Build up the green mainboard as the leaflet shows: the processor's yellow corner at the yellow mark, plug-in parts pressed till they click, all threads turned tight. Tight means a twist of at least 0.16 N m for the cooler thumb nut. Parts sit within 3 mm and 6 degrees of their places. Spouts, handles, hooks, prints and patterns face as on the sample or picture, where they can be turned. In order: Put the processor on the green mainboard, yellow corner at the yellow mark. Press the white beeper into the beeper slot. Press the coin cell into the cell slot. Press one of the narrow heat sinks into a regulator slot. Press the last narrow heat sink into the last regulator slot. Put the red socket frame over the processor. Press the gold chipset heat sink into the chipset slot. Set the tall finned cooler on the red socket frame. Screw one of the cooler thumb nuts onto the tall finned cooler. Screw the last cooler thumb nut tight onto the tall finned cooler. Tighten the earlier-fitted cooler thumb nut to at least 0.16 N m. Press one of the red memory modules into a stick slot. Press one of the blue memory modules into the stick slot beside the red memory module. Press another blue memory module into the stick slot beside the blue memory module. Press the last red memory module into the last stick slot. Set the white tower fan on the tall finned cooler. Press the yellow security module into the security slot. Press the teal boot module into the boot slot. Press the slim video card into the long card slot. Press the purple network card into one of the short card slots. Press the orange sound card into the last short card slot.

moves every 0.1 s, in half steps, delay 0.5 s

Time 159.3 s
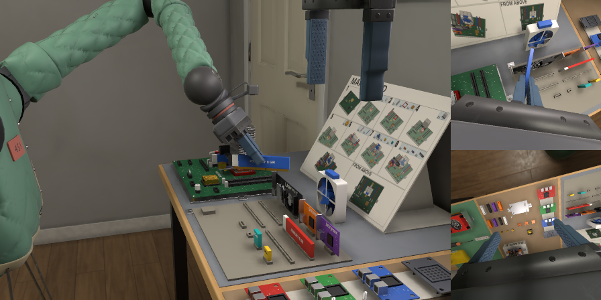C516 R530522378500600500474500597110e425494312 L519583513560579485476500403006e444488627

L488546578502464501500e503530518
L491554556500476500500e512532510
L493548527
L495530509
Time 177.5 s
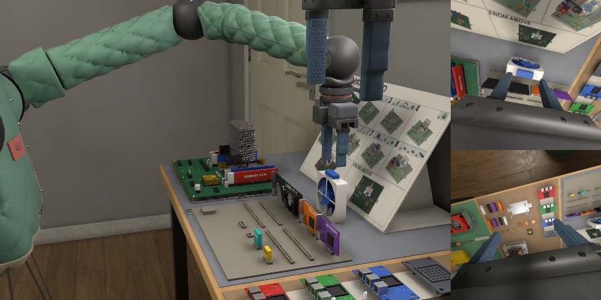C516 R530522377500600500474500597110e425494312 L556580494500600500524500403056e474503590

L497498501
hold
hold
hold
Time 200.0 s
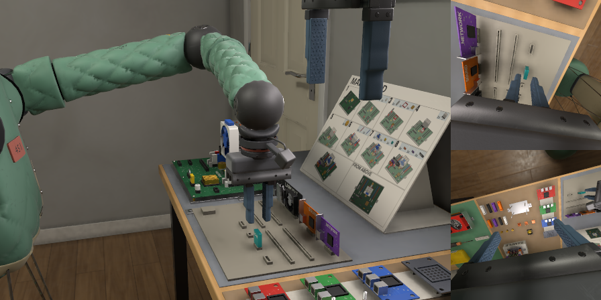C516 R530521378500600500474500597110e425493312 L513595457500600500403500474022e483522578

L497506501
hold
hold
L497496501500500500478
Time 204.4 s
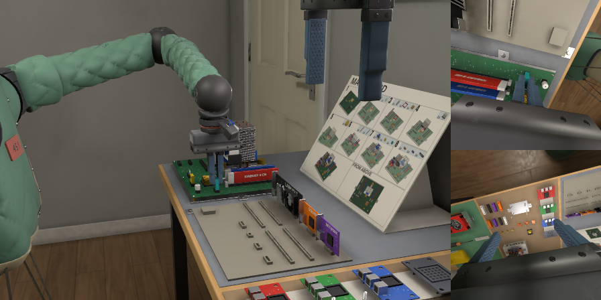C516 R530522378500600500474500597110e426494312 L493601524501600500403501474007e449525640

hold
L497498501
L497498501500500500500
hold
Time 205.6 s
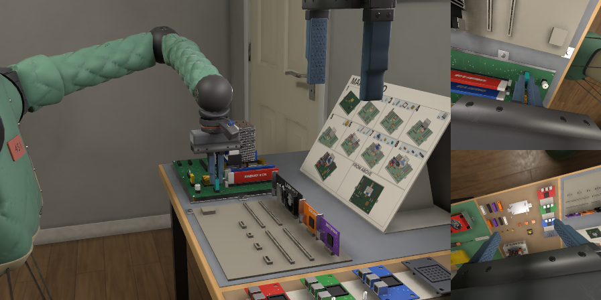C516 R530522378500600500474500597110e425494312 L493601524500600500403500474007e448524641

L521436488
L545430472
L570442457
L583464449e556484430
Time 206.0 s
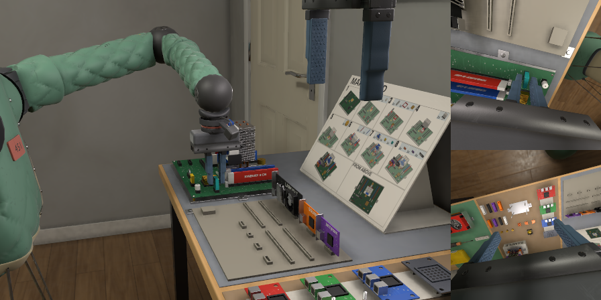C516 R530522378500600500474500597110e425494312 L492600524500600500403500474018e448524641

L591482445
L593490444
L591494445
L588496446
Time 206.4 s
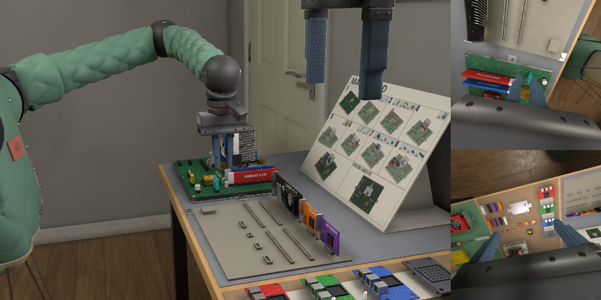C516 R530521378500600500474500597110e425494311 L499588520500600500403500474018e450519637

L573502454
L552510468
L528510484
hold
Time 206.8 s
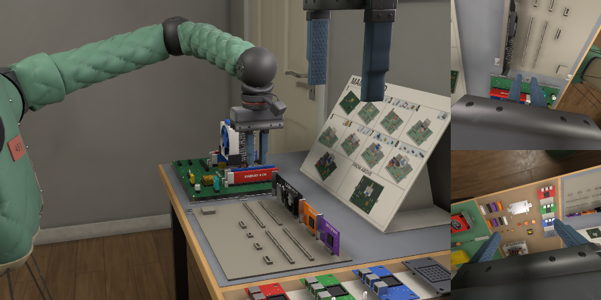C516 R530522377500600500474500597110e425494312 L519585508499600500403499474018e461517623

hold
hold
L497512501
L499526502
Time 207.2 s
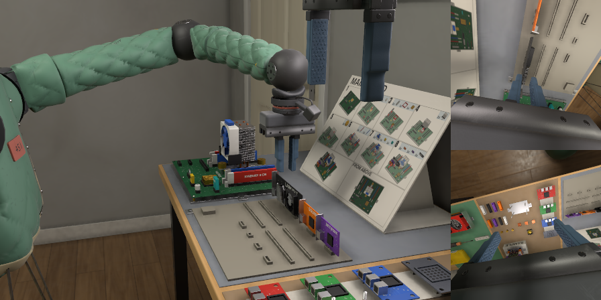C516 R530522377500600500474500597110e425494312 L533586500500600500403500474018e470519610

L497532501e509518490
L497526501
L497522501
L497520501
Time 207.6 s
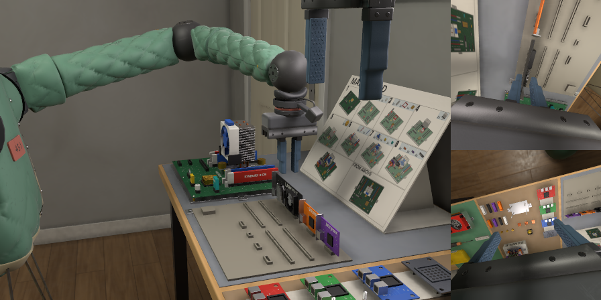C516 R530521378500600500474500597110e425494312 L533586499500600500403500474018e471519609

L497510501
L497502501
hold
hold
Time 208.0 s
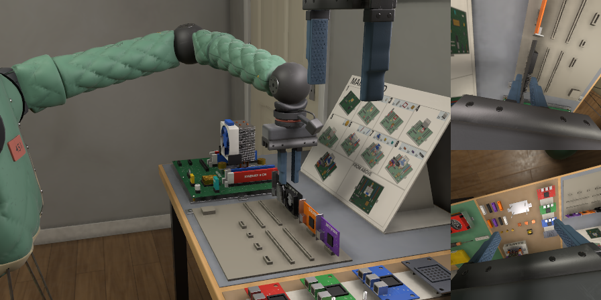C516 R530522377500600500474500597110e425494312 L533593499500600500403500474018e471521609

L497496501500498500482
hold
hold
hold
L496492501
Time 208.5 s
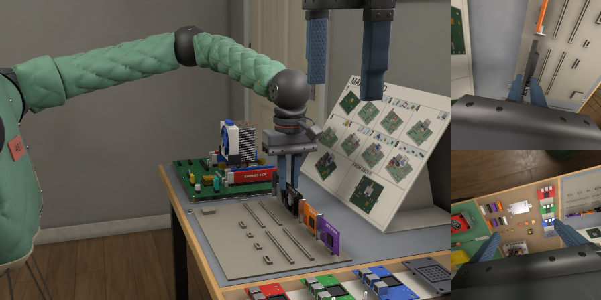C516 R530522378500600500474500597110e425494312 L533595499500600500403500474018e472523609

L495470503
L487444506
L464428522
L437432541
L420452554
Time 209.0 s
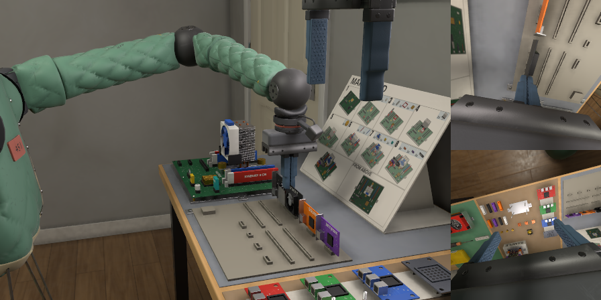C516 R530522378500600500474500597110e425494312 L533595499500600500404500474001e471523609

L411472562e452484566
L406490564e449494568
L406496565e447500567
L410500570e442506570
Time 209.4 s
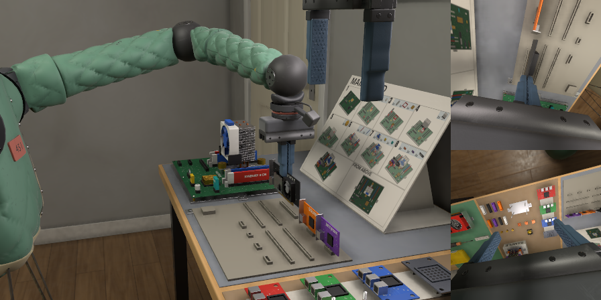C516 R530522377500600500474500597110e425494312 L530587501500600500404500474001e469519612

L416500578e435510574
L427502590e427516578
L439502598e421516576
L451500606e415518576
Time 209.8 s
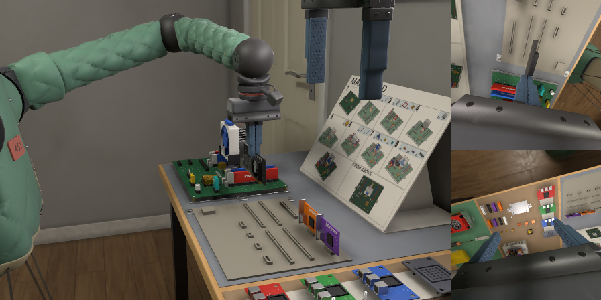C516 R530521378500600500474500597110e425494312 L513580513501600500404501473001e457514627

L462500607e416522568
L467500609e409526570
L473500611e409526561
L476504610e412528554
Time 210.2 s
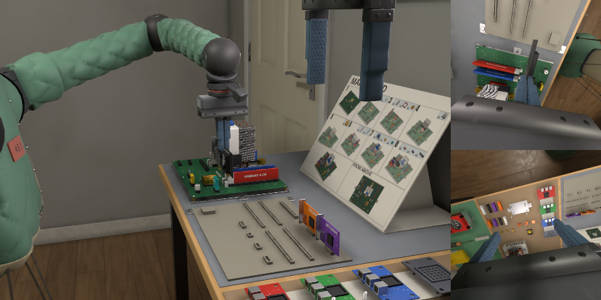C516 R530522377500600500474500597110e425494312 L496580529501600500404501474001e443515643

L478508602e418528545
L482520576e442528532
L488528544e469524517
L495520517
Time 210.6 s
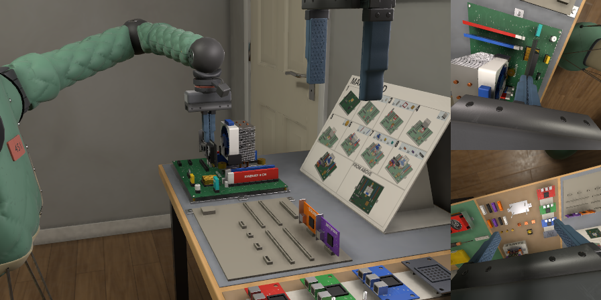C516 R530522378500600500474500597110e425494311 L487581551500600500404500473001e423519659

hold
L498496499500502500500
hold
hold
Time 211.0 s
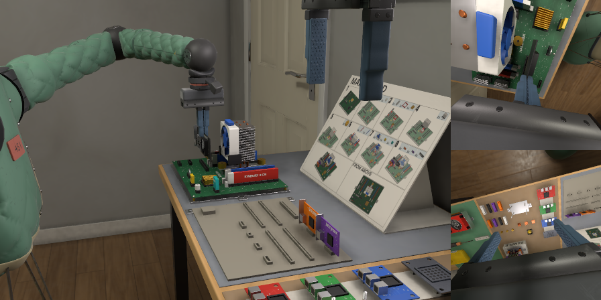C516 R530521378500600500474500597110e425494311 L483583571500600500404500473001e404524670

L497508503
L497516501
L497520501
L497518501
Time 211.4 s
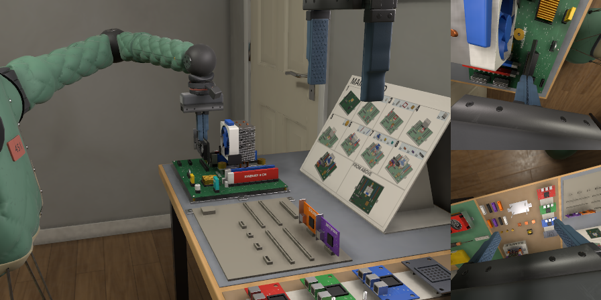C516 R530522377500600500474500597110e425494312 L483586573500600500403500474001e403526671

L497518501
L497522501
L497534501
L497544501
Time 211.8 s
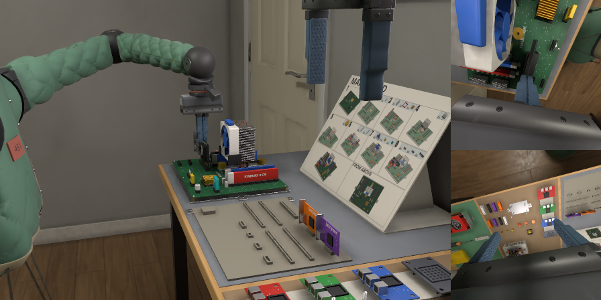C516 R530522378500600500474500597110e425494312 L483588573500600500403500474001e403527671

L496542501
L496538501
L496524501e507504498
L496512501
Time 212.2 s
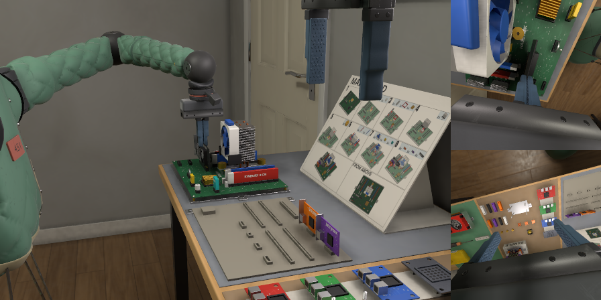C516 R530521377500600500474500597110e425494312 L483591573501600500403501474001e403528671

L496506501
L496502501
L496500501
hold
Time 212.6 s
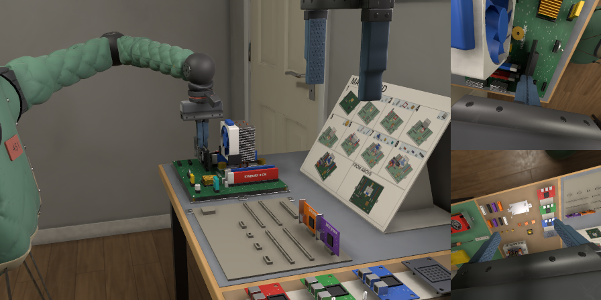C516 R530522377500600500474500597110e426494312 L483592573501600500403501474001e403529671

hold
hold
L497496501500500500500
hold
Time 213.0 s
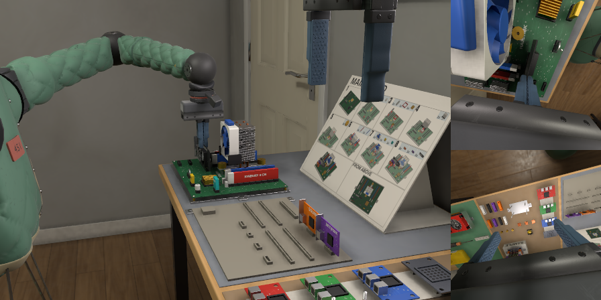C516 R530522378500600500474500597110e426494312 L483592573500600500403500474001e403528671

hold
hold
L497498501500500500515
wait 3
L497496501
L497484495
L500470487
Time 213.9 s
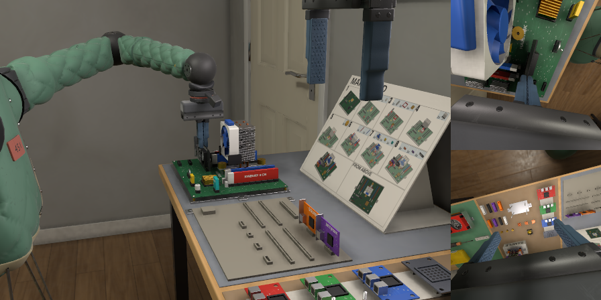C516 R530522378500600500474500597110e425494312 L483592573500600500403500474001e403528671

L506472456
L515484421e582482459
L521494395e604478445
L522494390e606476437
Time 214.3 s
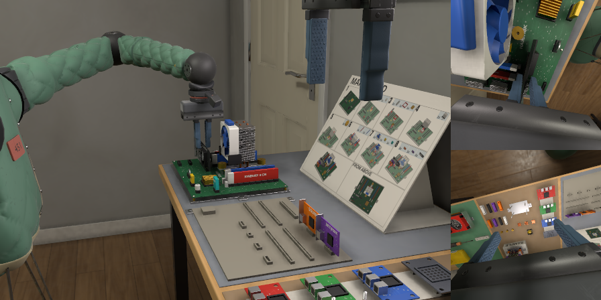C516 R530522378500600500474500597110e425494312 L483592573500600500403500474016e403528671

L523494390e606482431
L523494388e606486425
L530494388e604486418
L539494391e601492413
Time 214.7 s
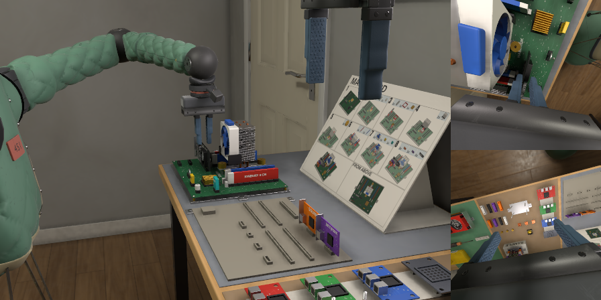C516 R530521377500600500474500597110e425494311 L485587564500600500403500474016e412525667

L545494397e593496412
L551496399e588496408
L554496402e583500405
L558494405e577504405
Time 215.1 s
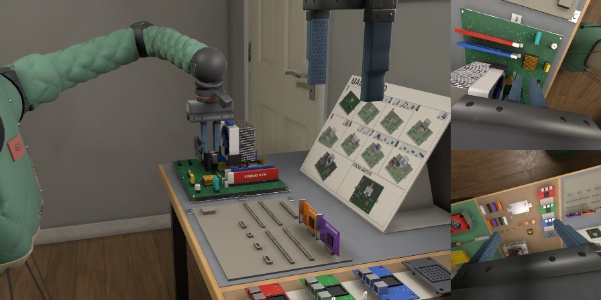C516 R530522378500600500474500597110e425494312 L490586541500600500403500474016e433520653

L562494404e574506400
L564496405e568504398
L566496406e562506398
L565496407
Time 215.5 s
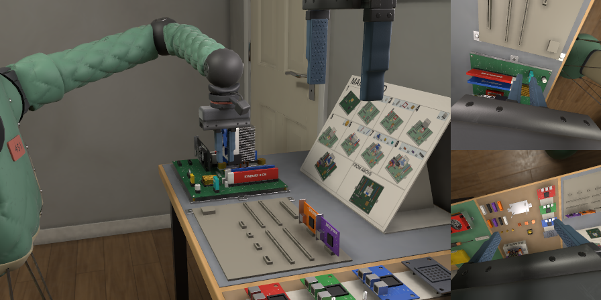C516 R530522377500600500474500597110e425494312 L500586518500600501403500474016e452517634

L565496409
L565494407
L565494407
L565494407
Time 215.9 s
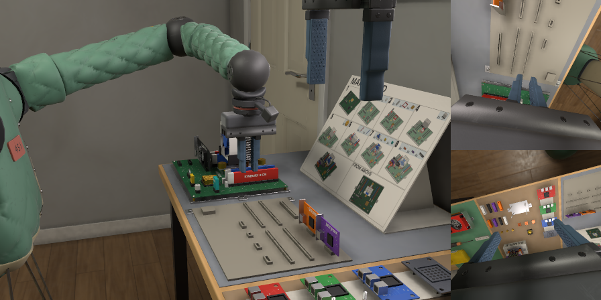C516 R530522377500600500474500597110e425494312 L513585498499600500403500474016e467516614

L565496407
L565500409e529516381
L552514428
L534526454
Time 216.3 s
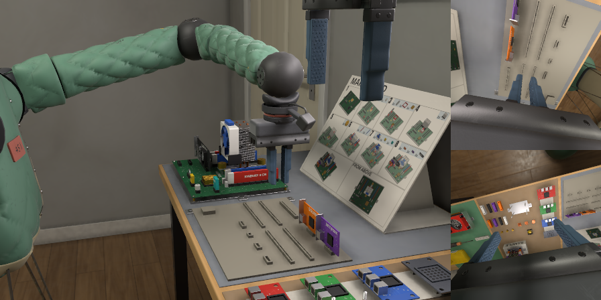C516 R530522377500600500474500597110e425494312 L527585478499600500403500474016e477518593

L517522480
hold
L499498504
hold
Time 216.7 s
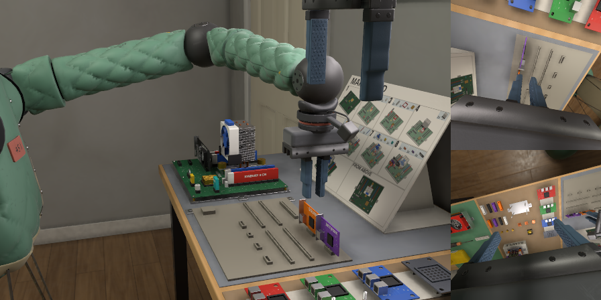C516 R530522377500600500474500597110e425494312 L541585457499600500403499474016e484520570

hold
L498508499
L497522501
L497530501
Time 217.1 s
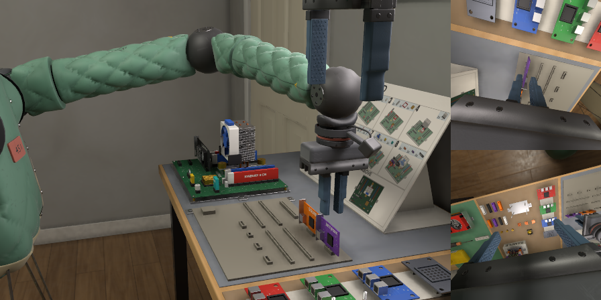C516 R530522378500600500474500597110e425493312 L546589451500600500403500474016e486523562

L497528501
L497522501
L497520501
L497512501
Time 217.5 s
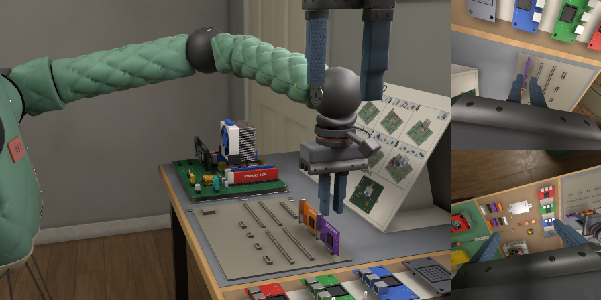C516 R530522377500600500474500597110e425494312 L546590451500600500403500474016e486523562

hold
hold
L497496501500500500484
hold
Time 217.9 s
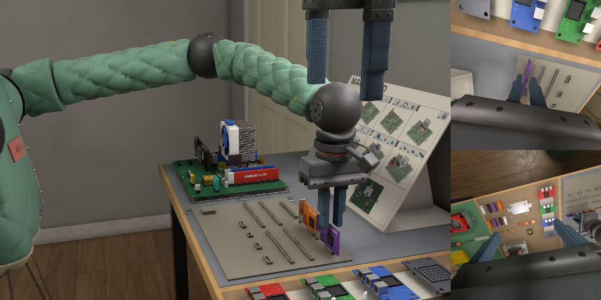C516 R530522378500600500474500597110e425493312 L546597451500600500403500474016e487526562

hold
hold
L497494501
L497474503
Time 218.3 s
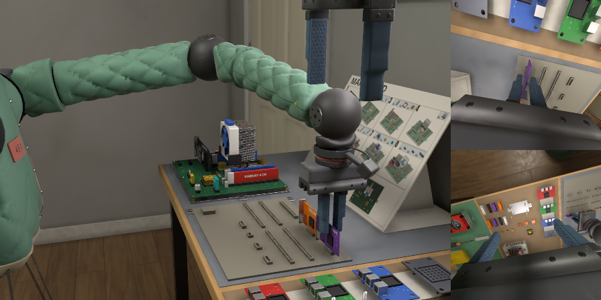C516 R530522377500600500474500597110e425493312 L546599451500600500403500474016e487527562

L497446503
L491416508
L488394513
L477390526
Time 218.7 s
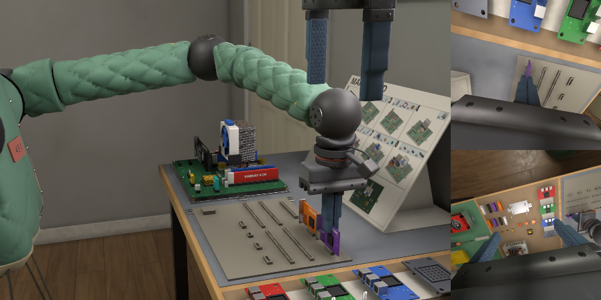C516 R530522377500600500474500597110e425493312 L546599451500600500403500474001e487527562

L466396540
L454414559
L444434570
L436456582
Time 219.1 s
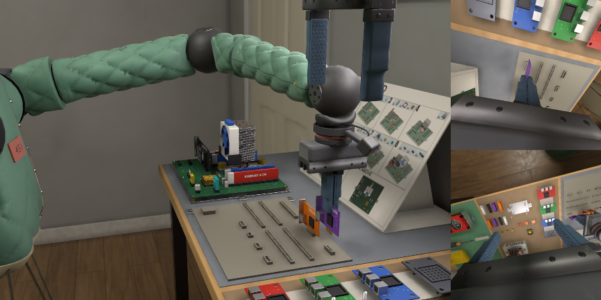C516 R530522377500600500474500597110e425493312 L546586452500600500403500474001e486523563

L430474589e470484589
L427494590
L428504588
L427514590
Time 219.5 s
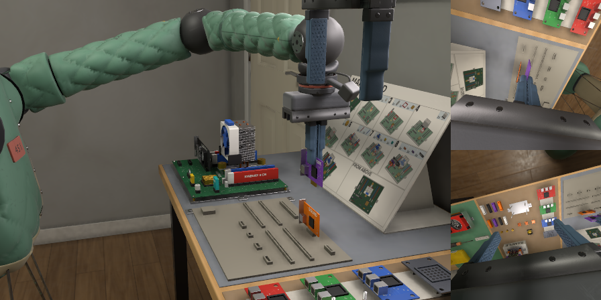C516 R530522378500600500474500597110e425493312 L538567461500600500403500474001e482512573

L427516592
L427518592e455514589
L429518591e452514585
L433518592e451518583
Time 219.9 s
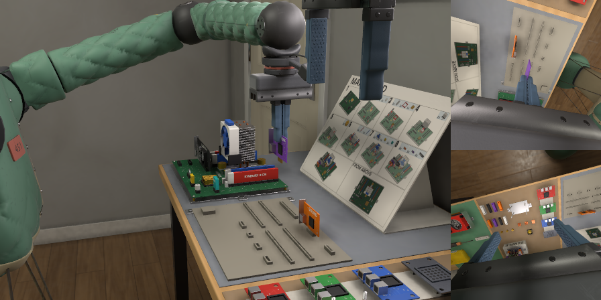C516 R530522378500600500474500597110e425493312 L524563479501600500403501474001e474506593

L438518596e445522585
L443518601e439524586
L446518604e432528588
L450516604e428524582
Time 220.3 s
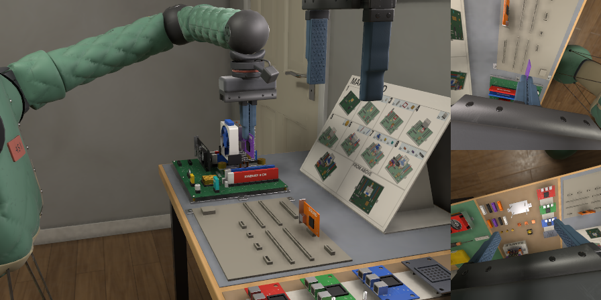C516 R530522378500600500474500597110e425494312 L509566498501600500403501474001e464508614

L452518604
L456516604
L458518606
L457516608e408530571
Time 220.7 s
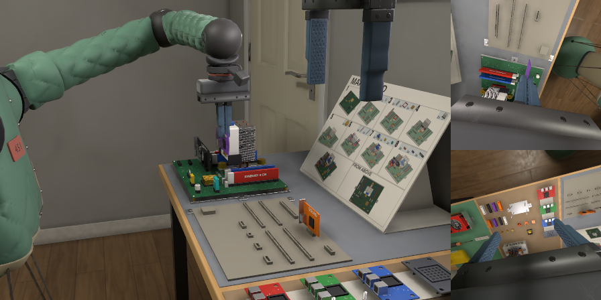C516 R530522378500600500474500597110e425494312 L497570518500600500403500474001e451511633

L457516608e403528566
L459516609e398532564
L460518605e400536556
L462526601e403538549
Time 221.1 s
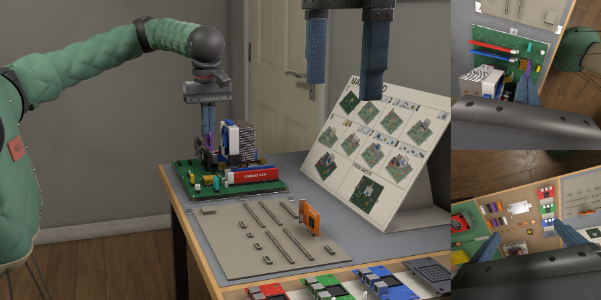C516 R530522378500600500474500597110e425494312 L487574540500600500403500474001e434516651

L464538593e409540540
L471546571e432536529
L483546539
L493532517
